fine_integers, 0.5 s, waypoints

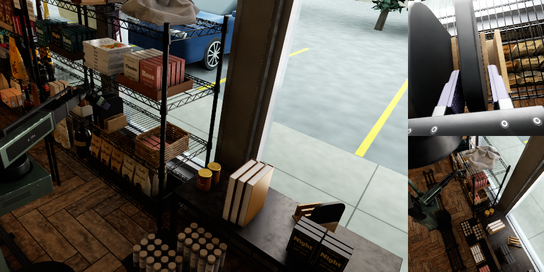R 703 302 164, 70 1 -71, 2 -100 1, 34. Base. Camera -250 -1158 1007, 69 50 -51, 63 -77 10
70348,30157,16413,29079,259,11882,3390,0,0,0

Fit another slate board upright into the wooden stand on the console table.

70329,30129,16476,29071,252,11910,273,4,-2,0
